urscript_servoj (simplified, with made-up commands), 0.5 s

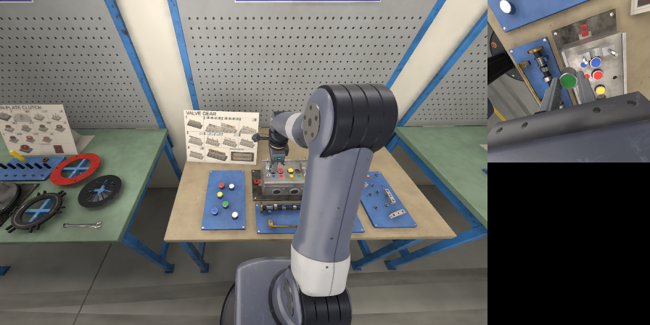R joints -3 33 87 1 61 93, 505 29 214, -1 1 -100, 100 1 -1, 29. Torso joints 588. Base. Head 0 48. Camera 20 154 778, 67 0 -74, 0 -100 0
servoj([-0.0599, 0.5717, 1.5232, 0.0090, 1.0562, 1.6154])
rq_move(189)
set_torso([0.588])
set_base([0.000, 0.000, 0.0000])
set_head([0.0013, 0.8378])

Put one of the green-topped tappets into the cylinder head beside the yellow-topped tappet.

servoj([0.1558, 0.6980, 1.3170, 0.0016, 1.1350, 1.4039])
rq_move(203)
set_base([0.000, 0.000, 0.0004])
set_head([0.0003, 0.8366])
